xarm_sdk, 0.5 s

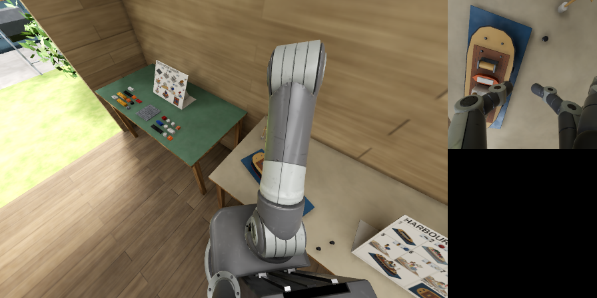R 503 -241 177, 3 -5 -100, 63 -78 6, 33, tips 0 -29 176, 30 123 159, 0 27 178, -30 122 159. Base. Camera 12 148 926, 57 -7 -82, -12 -99 0
arm.set_servo_cartesian([502.8, -241.0, 177.5, 176.7, 0.7, 38.9])
arm.set_gripper_position(182)
arm.move_thumb(0.0, -29.3, 176.2)
arm.move_index(30.3, 122.9, 158.7)
arm.move_middle(0.0, 26.6, 178.0)
arm.move_ring(-30.3, 122.0, 159.4)
base.move(0.0, 0.0, 0.0)

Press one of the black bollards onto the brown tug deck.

arm.set_servo_cartesian([607.5, -242.8, 98.1, 176.3, 0.3, 48.0])
arm.set_gripper_position(180)
arm.move_thumb(0.0, -29.2, 176.2)
arm.move_index(30.3, 125.3, 156.3)
arm.move_middle(0.0, 26.1, 177.9)
arm.move_ring(-30.3, 125.7, 156.0)
base.move(0.2, 0.0, 0.0)
